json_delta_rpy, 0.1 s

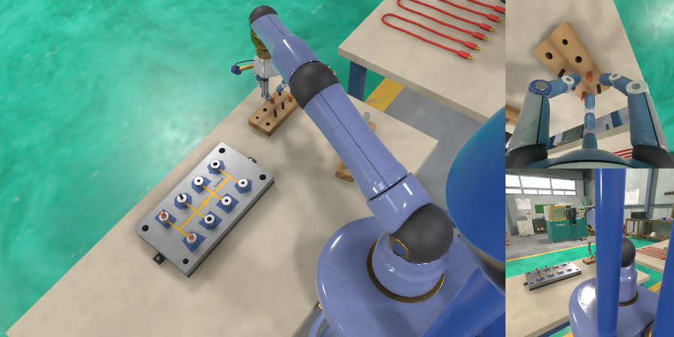R 635 -254 929, 0 0 -100, 43 -90 0, 33, tips 0 -25 147, 21 12 147, -21 12 147. Base. Camera -5 428 1965, 41 -36 -84, -76 -64 -10

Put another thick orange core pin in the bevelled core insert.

{"arm": {"position": {"x": -0.7, "y": 0.5, "z": -4.4}, "grip": 0.20, "thumb": {"thumb_x": 0.0, "thumb_y": 5.1, "thumb_z": 0.0}, "index": {"index_x": -4.6, "index_y": -1.6, "index_z": 0.0}, "middle": {"middle_x": 5.1, "middle_y": -3.0, "middle_z": 0.1}}}
